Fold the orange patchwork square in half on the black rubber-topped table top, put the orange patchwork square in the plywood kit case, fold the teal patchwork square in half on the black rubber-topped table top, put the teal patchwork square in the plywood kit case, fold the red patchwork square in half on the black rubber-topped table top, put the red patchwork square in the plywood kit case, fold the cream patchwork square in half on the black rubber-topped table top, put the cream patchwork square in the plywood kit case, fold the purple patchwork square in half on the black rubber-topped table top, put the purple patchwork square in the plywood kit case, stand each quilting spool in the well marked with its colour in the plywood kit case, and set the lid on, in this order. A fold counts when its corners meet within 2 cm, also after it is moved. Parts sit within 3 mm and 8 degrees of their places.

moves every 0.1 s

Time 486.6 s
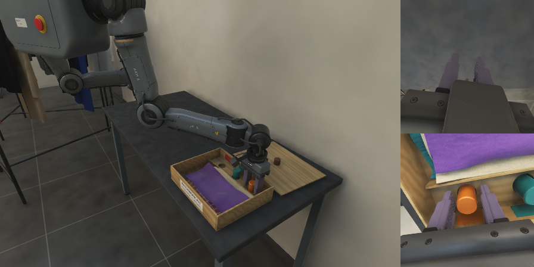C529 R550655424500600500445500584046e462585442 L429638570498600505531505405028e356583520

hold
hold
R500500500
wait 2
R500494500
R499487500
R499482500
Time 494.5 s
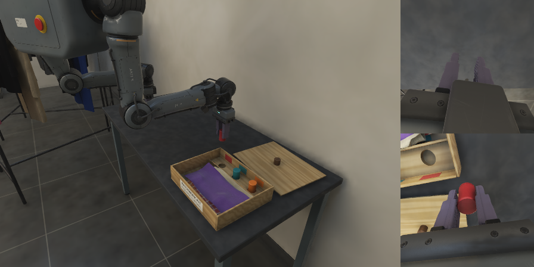C529 R526633483500600501445500583029e444587443 L429638570498600505531505405028e356583520

R498501462
R498503463
R499506466
R500513474
R499519483
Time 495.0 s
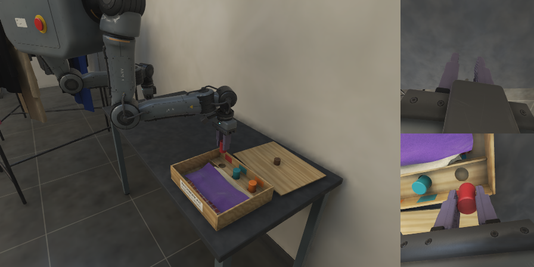C529 R525637464500600501445500583029e437587443 L429638569498600505531505405028e356583520

R499522491
R500522497
R501519499
R500514500
R500507500
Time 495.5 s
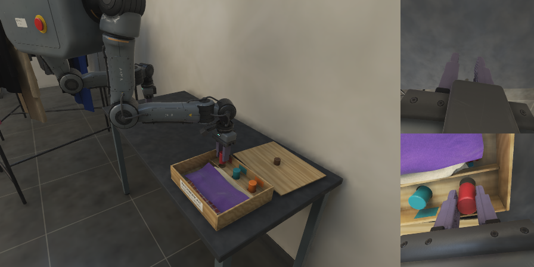C529 R525647461500600500445500583029e436587443 L429638570498600505531506405028e356583520

hold
R500500501
hold
hold
R500502500
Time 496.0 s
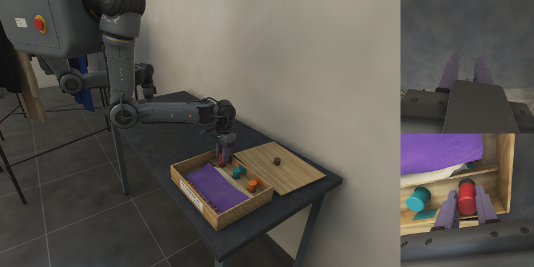C529 R525648462500600500445500583029e436587444 L429638570498600505531506405028e356583520

R500505500
R500506500
R500506500
R500507500
R500507500
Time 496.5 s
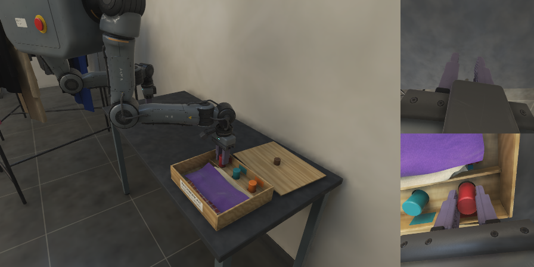C529 R525651462500600500445500583029e436587444 L429638570498600505531506405028e356583520

R500506500
R500506500
R500507500
R500506500
R500503500
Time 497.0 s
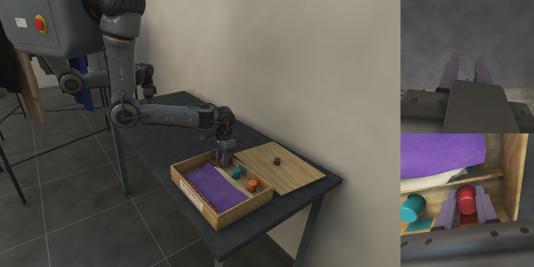C529 R525655462500600500445500583029e437587444 L429638570498600505531506405028e356583520

hold
hold
R500501500500500500517
hold
hold
hold
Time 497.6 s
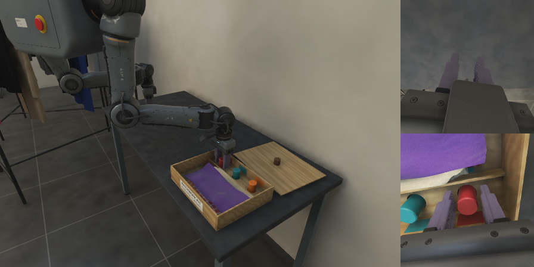C529 R525655462500600500445500583046e437587444 L429638570498600505531506405028e356583520

hold
R500500500
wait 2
R500494500
R499488500
R500483500500501500500
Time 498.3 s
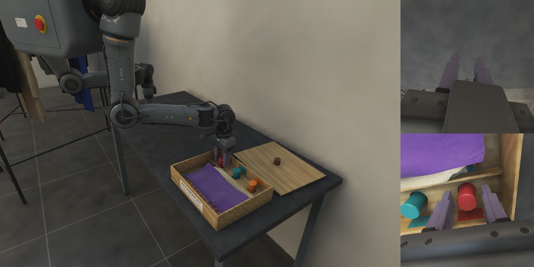C529 R524651462500600500445500583046e436587444 L429638570498600505531506405028e356583520

R501480500
R503477500
R506476501500501500500
R514478502
R523482502500501500503
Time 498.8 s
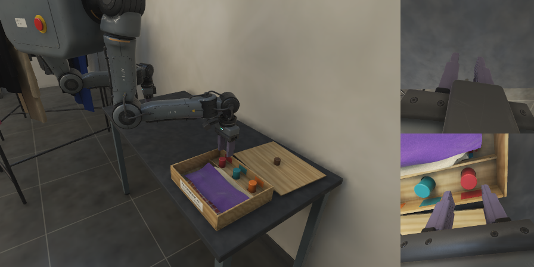C529 R529639462500600500446500584046e439587443 L429638570498600505531506405028e356583520

R530488503
R534494504500501501500
R536498504500502500500
R537500503
R537500503500501500500
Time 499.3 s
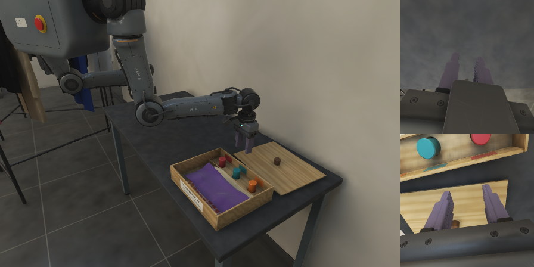C529 R548637464500600500448500586049e457586447 L429638570499600505531506405028e356583520

R538500504500501500500
R538499504
R537499504500501500500
R536500504500502500500
R536500504500502499503
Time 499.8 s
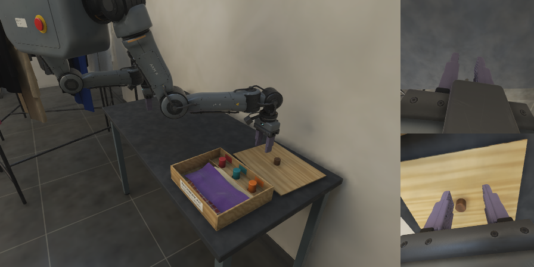C529 R569637466499600500451499587049e478581451 L429638570499600505531506405028e356583520

R534501503
R531502503
R528506503500501500500
R523510503
R514515502500501499500
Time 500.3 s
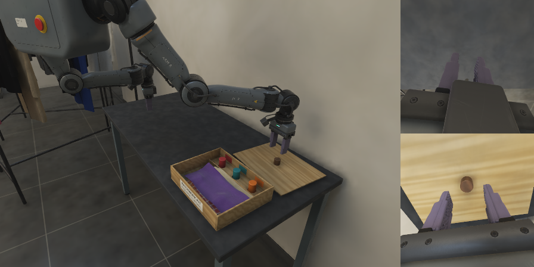C529 R584641468500600500452500588052e495571454 L429638570499600505531506405028e356583520

R506518501
R501517500
R501513500
R501507500
R500502500
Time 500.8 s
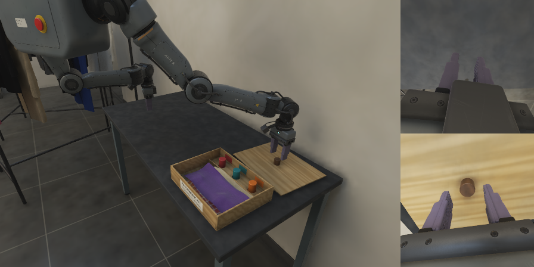C529 R585648468500600500452500588052e499568455 L429638570498600505531506405028e356583520

hold
hold
R500503500
R500507500500501500497
R501509500
R501510500
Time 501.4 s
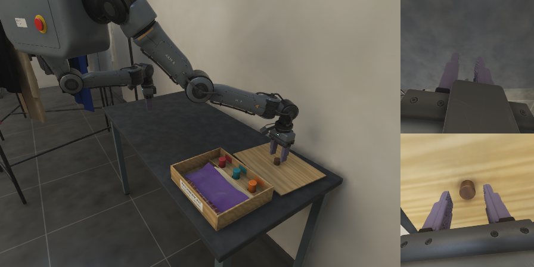C529 R585650468500600500453500588050e500567455 L429638570498600505531506405028e356583520

R500510501
R500511501
R500512500
R500510500500500500497
R500509500
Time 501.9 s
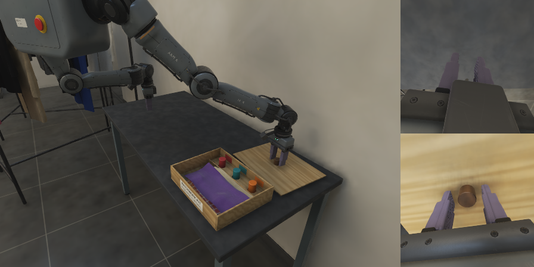C529 R585656468500600500453500588046e503564456 L429638570499600505531506405028e356583520

R500507500
R500504500
R500501500
hold
R500500500500500500460
R500500500500500500460
R500500500500500500460
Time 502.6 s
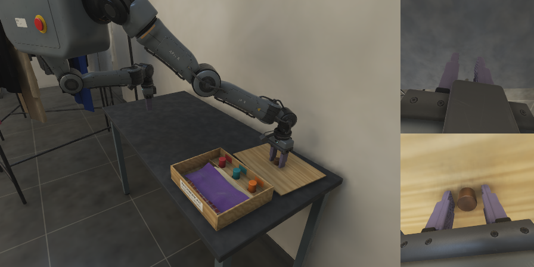C529 R585658468500600500453500588046e505562456 L429638570498600505531506405028e356583520

hold
hold
hold
hold
R500500500500500500461
hold
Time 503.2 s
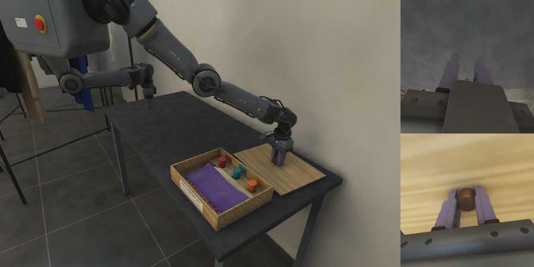C529 R585658468500600500453500588028e505562456 L429638570498600505531506405028e356583520

hold
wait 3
Re503497507
hold
Re505494509
R500498500
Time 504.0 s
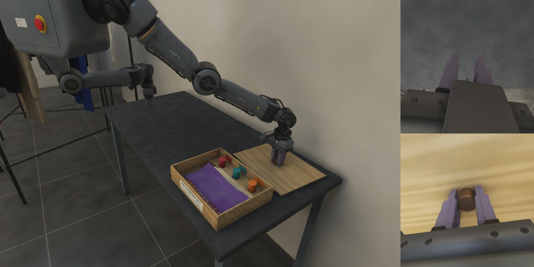C529 R585658468500600500453500588028e506561459 L429638570498600505531506405028e356583520

R500494500
R501489500
R502484500
R502482500
R501479500500499500500
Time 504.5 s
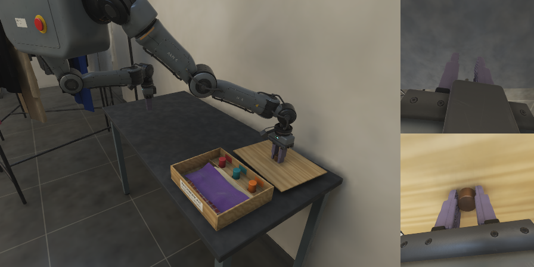C529 R585653468500600500453500588027e502564460 L429638570498600505531506405028e356583520

R500477500
R500476499
R498476498
R495475496500499500500
R490477494
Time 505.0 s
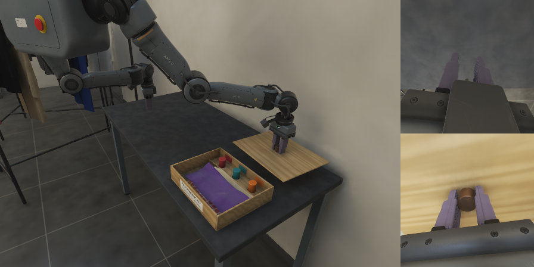C529 R583640467500600500452500588027e496570458 L429638570498600505531506405028e356583520

R483482491
R478487488500499500500
R475492485
R474495484
R473497484500499501500
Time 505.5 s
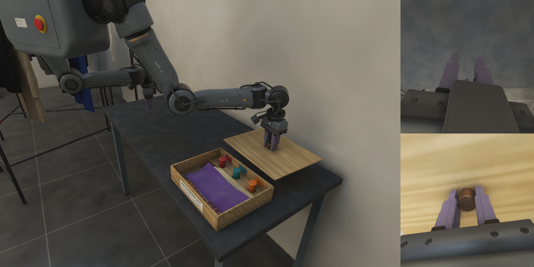C529 R571634460501600500451500587027e483579450 L429638570498600505531505405028e356583520

R472498484
R472499484499499500500
R472499484
R472499484500499500500
R472499484
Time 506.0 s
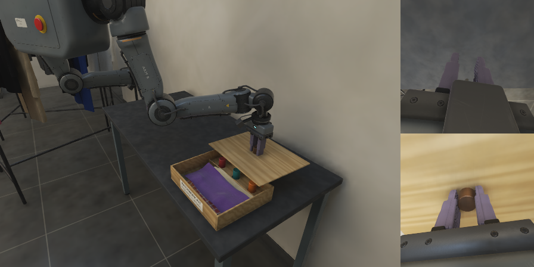C529 R555633451500600500449500586027e467584443 L429638570498600505531505405028e356583520

R472499484e475505487
R473499484500499501500
R473499484
R474499485500499500500
R474499485
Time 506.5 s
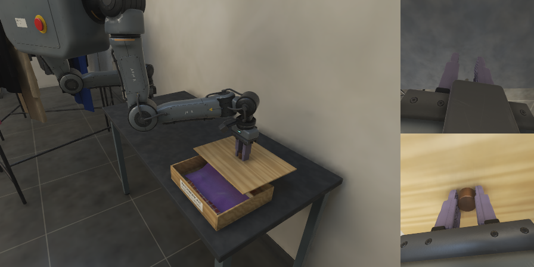C529 R540633443500600500447500585027e452587438 L429638570498600505531505405028e356583520

R475499486
R477499486500499500500
R478500487
R479500488
R481500489
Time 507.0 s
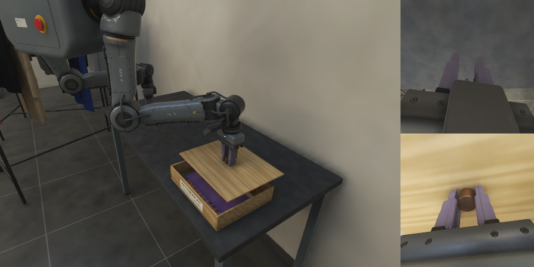C529 R527634435500600500446500584027e439586437 L429638570498600505531506405028e356583520

R482502490
R485505491500499500500
R489507494
R494509497
R498510499
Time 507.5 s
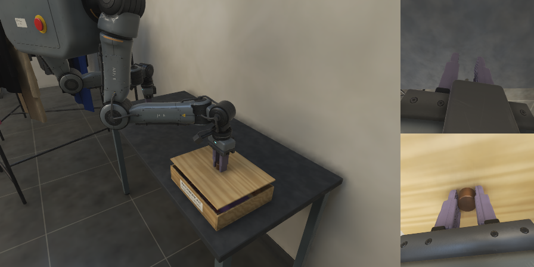C529 R519638431500600500446500584027e431586440 L429638570498600505531506405028e356583520

R500507499e502500498
Re503500495
hold
hold
hold
R501500500
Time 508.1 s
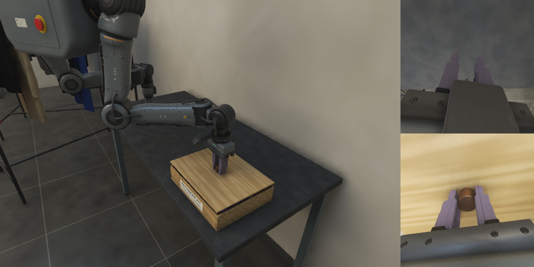C529 R519640431500600500446500584027e432586440 L429638570498600505531506405028e356583520

R501502500499499500500
R501503500
R500503500
R500502500
R500501500
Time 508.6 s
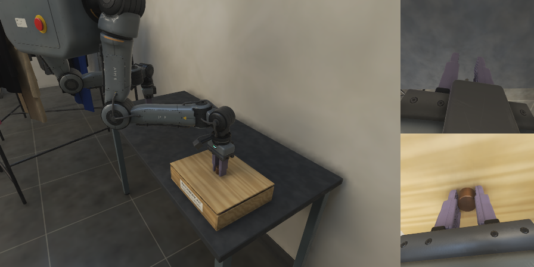C529 R519642431500600499445501583027e432586441 L429638570498600505531506405028e356583520

R501501500
R501501500
R501501500
R500501500
R500501500
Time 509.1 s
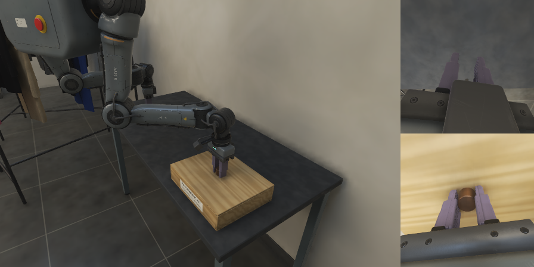C529 R519643431500600500445500583027e432586442 L429638570498600505531506405028e356583520

R500501499
hold
hold
R500502499500500500532
hold
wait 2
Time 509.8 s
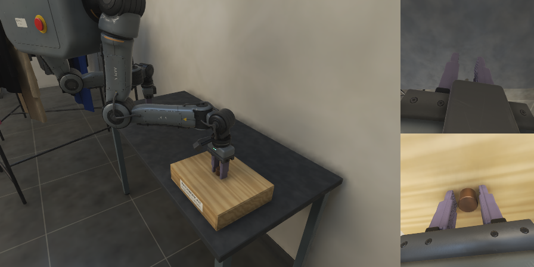C529 R519644431500600500445500584045e432586443 L429638570498600505531505405028e356583520

hold
hold
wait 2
R500501501
hold
hold
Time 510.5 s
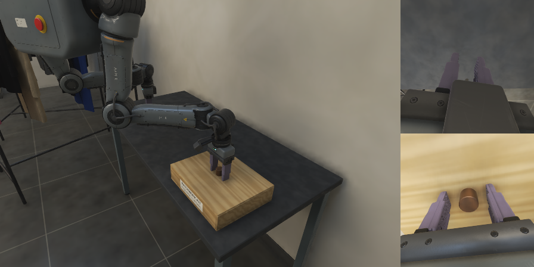C529 R519644431500600500445500583059e433586442 L429638569498600505531505405028e356583520

R500494501500500500506 L500500500500500500507
R500486501500500500511 L500500500500500500515
R500483500 L500500500
R500483500500500500516 L500500500500500500524
R499483500
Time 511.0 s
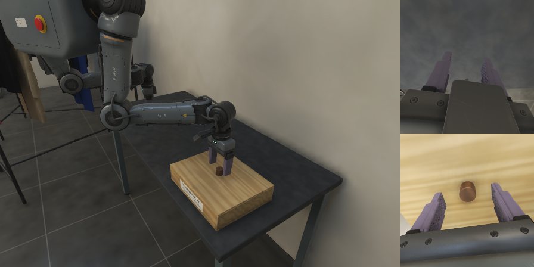C529 R519636431500600500445500583076e432586437 L429638570498600505531505405052e356583520

R499483500 L500500500500500500510
R499484497501500498500
R499485495502500497507 L500500500500500500510
R497484494503500496500
R497482492504500494504 L500500500500500500509
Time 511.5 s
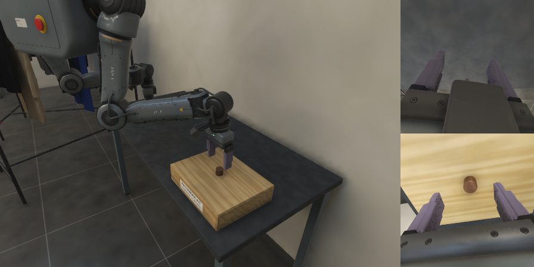C529 R518627429506600504445500583087e430585437 L429638570498600505531505405079e356583520

R497480491505500494500e495500515
R497480492504500494500e498500506
R499487494502500496500e499500495
R499496498e500500488
R500499500500500500505e501499485 L500499500500500500508
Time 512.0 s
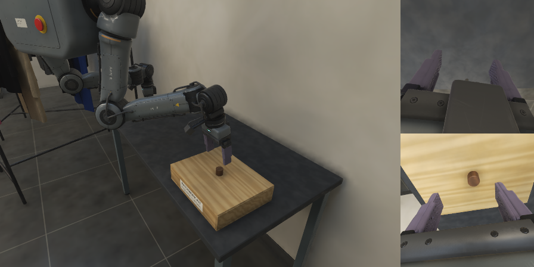C529 R517620426513599508445500583091e429585439 L429638569498600505531505405087e356583520

R499494498501500498500e501499488
R498486493503500496500 L500500500500500500505
R497483493503500495500
R498485494503500496500
R498490496502500498500 L500500501
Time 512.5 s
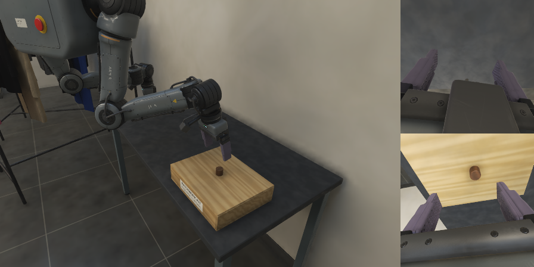C529 R516613423520597513445500583092e428585438 L429638570498600505531505405094e356583520

hold
hold
hold
hold
hold
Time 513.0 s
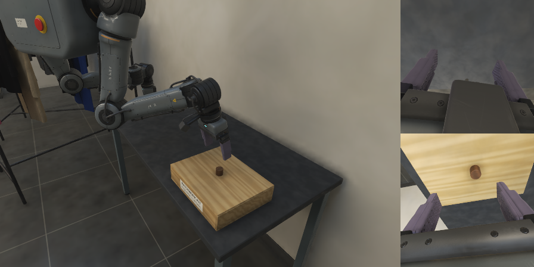C529 R516613423520597513445500583092e428585438 L429638570498600505531505405094e356583520

hold
hold
hold
hold
hold
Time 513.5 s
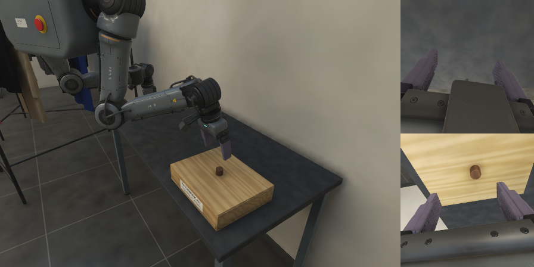C529 R516613423520597513445500583092e428585438 L429638570498600505531505405094e356583520

done
